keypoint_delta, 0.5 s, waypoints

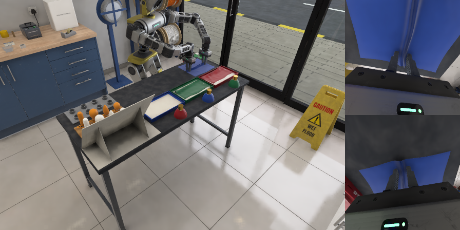R 141 954 1768, 0 100 0, -67 0 75, 22. L 291 954 1899, 0 100 0, -67 0 75, 22. Base. Camera 967, 0 64 77, 100 0 0

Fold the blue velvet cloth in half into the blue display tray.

R501504500492500506504500493 L501505501505500493491500508 B500500500
